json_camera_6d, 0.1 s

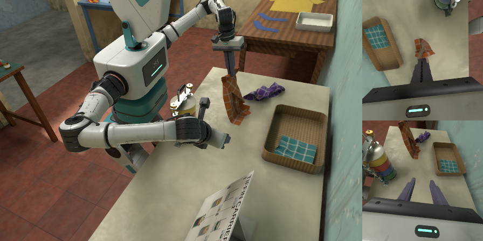R 133 55 869, 45 12 89, 82 34 -46, 49. L 232 -218 1160, 22 79 57, -82 -17 54, 3. Base. Camera 855, -6 -75 -66
{"right": {"position": [0.133, 0.055, 0.869], "rotation": [0.357, -0.932, -0.053, 0.821, 0.341, -0.459], "gripper": 0.049}, "left": {"position": [0.232, -0.218, 1.160], "rotation": [-0.525, 0.592, -0.611, -0.822, -0.167, 0.545], "gripper": 0.003}, "base": [0.000, 0.000, 0.000]}

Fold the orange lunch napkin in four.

{"right": {"position": [0.133, 0.055, 0.869], "rotation": [0.357, -0.932, -0.053, 0.821, 0.341, -0.459], "gripper": 0.049}, "left": {"position": [0.214, -0.213, 1.175], "rotation": [-0.503, 0.603, -0.620, -0.844, -0.186, 0.504], "gripper": 0.000}, "base": [0.000, 0.000, 0.000]}
